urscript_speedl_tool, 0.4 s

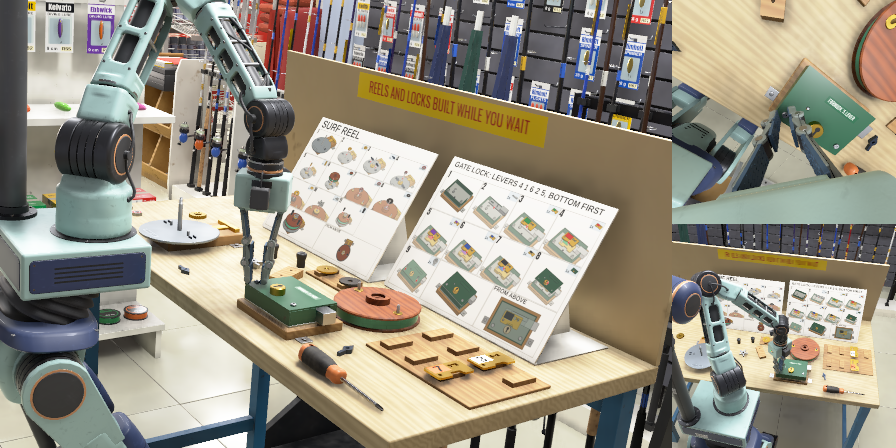R -92 544 1598, -1 100 0, 100 1 -7, 16. Base. Camera 1480, 3 27 96, 100 -9 0

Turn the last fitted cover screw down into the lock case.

speedl(in_tool([0.001, 0.002, 0.004, -0.02, 0.00, -1.49]), a=5)
rq_move(225)
set_base([0.000, 0.000, 0.000])
